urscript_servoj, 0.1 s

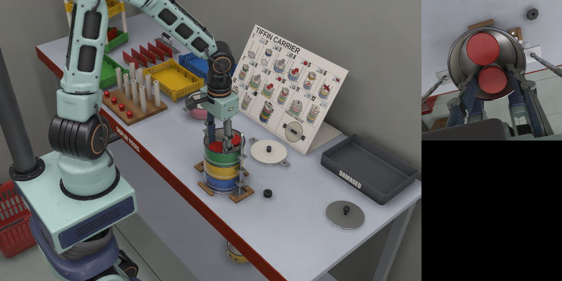R joints -32 18 -49 126 20 44 -30, 393 -71 154, 0 1 -100, 0 -100 -1, 56. Torso joints 404. Base. Camera -271 -872 1011, 48 61 -63, 78 -62 0
servoj([-0.5608, 0.3124, -0.8498, 2.1977, 0.3499, 0.7627, -0.5190])
rq_move(151)
set_torso([0.404])
set_base([0.000, 0.000, 0.0000])

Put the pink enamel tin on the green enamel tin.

servoj([-0.5822, 0.2856, -0.8673, 2.1915, 0.3180, 0.7855, -0.4901])
set_base([0.000, 0.000, -0.0003])
